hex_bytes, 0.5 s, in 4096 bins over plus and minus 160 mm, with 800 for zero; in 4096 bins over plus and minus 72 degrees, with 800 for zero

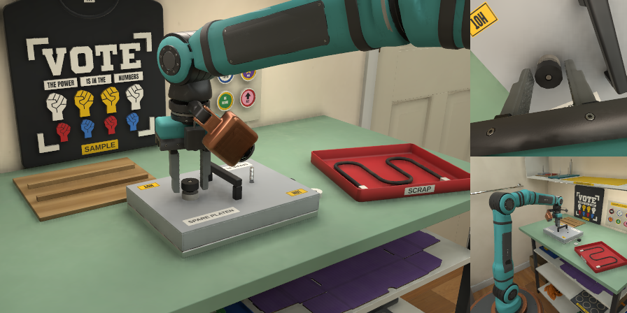R -74 358 850, -1 100 0, 95 1 32, 41. Camera 432, 1 34 94, 100 -2 0

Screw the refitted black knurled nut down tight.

80A8027FE7F5802CEAFE5
